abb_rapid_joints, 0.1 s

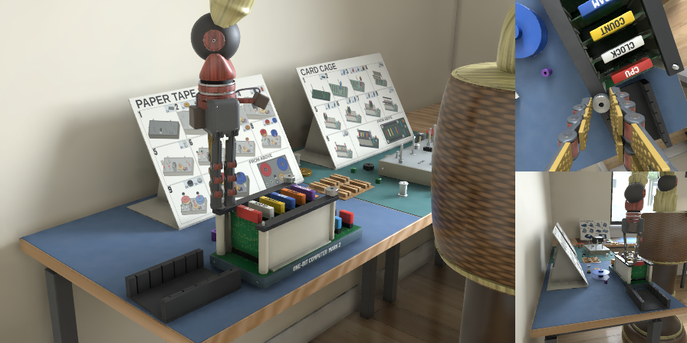R joints -37 31 39 85 0 25 -23, 476 341 146, 0 0 -100, -87 49 0, 23. Torso joints 363. Base. Camera -224 1118 538, 59 -74 -32, -79 -62 -1
MoveAbsJ [-37.4,31.0,38.5,85.0,-0.4,24.9,-23.1], vmax, fine, tool0;
g_MoveTo 22.5;
Set_torso [362.5];
Set_base [0.0,0.0,0.0];

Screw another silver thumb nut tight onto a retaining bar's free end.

MoveAbsJ [-37.5,31.0,38.5,85.1,-0.4,25.0,-16.6], vmax, fine, tool0;
g_MoveTo 0.1;
Set_base [0.2,0.2,0.0];
